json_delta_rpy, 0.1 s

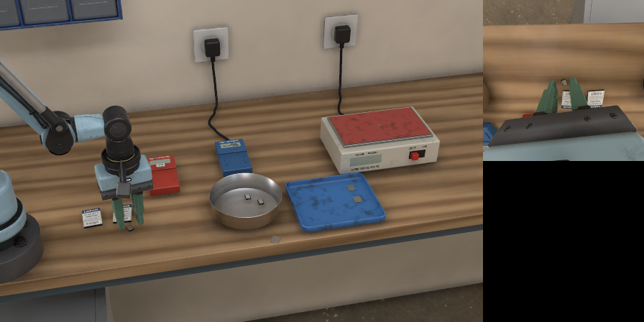R 244 19 31, 0 0 -100, -99 -17 0, 26. Camera 267 -1036 883, 15 80 -57, 98 -20 -2

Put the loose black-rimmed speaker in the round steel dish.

{"arm": {"position": {"x": -0.1, "y": 0.0, "z": -5.0}, "rotation": {"roll": 0.0, "pitch": 0.0, "yaw": 1.4}}}
